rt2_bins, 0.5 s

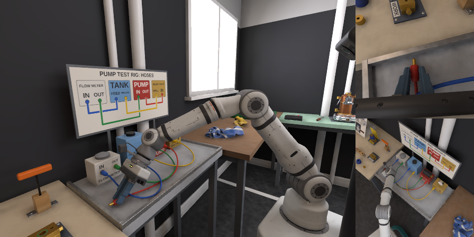R 460 595 22, 0 67 -74, 100 0 -1, 15. Camera -46 781 391, 73 -66 -20, -67 -74 -2

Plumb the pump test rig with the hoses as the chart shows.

0 95 79 171 129 128 82 254
